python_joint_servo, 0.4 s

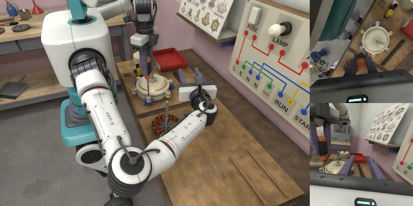R joints 11 80 -24 114 -12 45 -97, 425 -175 209, 28 96 -6, 96 -28 1, 55. L joints 105 -6 -76 99 107 -100 -122, 274 -95 207, 0 0 -100, 77 64 0, 29. Torso joints 361. Base. Camera 68 -761 649, 25 70 -67, 94 -35 -2
right.servo_j([0.199, 1.390, -0.421, 1.990, -0.211, 0.791, -1.698])
right.gripper.move(0.055)
left.servo_j([1.829, -0.097, -1.322, 1.728, 1.863, -1.743, -2.133])
left.gripper.move(0.029)
torso.move(0.361)
base.move(0.000, 0.000, 0.000)

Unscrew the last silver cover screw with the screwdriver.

right.servo_j([0.200, 1.388, -0.422, 1.988, -0.213, 0.792, -1.698])
left.servo_j([1.891, -0.078, -1.388, 1.731, 1.915, -1.666, -1.479])
left.gripper.move(0.000)
